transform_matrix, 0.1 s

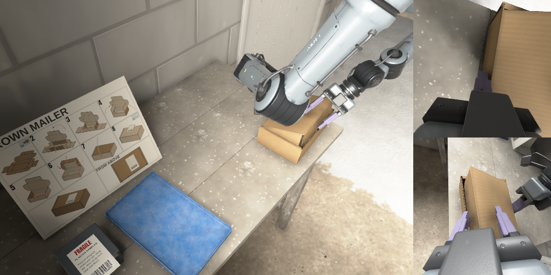R 162 40 898, 34 61 -72, 88 6 47, 59. L 306 57 838, -11 -35 -93, -99 -5 14, 0. Base. Camera -89 857 1630, 45 -50 -74, -72 -69 3
right matrix: -0.323 0.883 0.339 0.162 0.791 0.056 0.609 0.040 0.519 0.465 -0.717 0.898; gripper: 0.059
left matrix: 0.093 -0.989 -0.114 0.306 -0.935 -0.047 -0.351 0.057 0.342 0.139 -0.929 0.838; gripper: 0.000
base: 0.000 0.000 0.000

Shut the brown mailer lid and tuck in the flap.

right matrix: -0.198 0.967 0.157 0.158 0.803 0.068 0.592 0.040 0.562 0.244 -0.790 0.896; gripper: 0.066
left matrix: 0.093 -0.989 -0.114 0.306 -0.935 -0.047 -0.352 0.057 0.343 0.139 -0.929 0.839
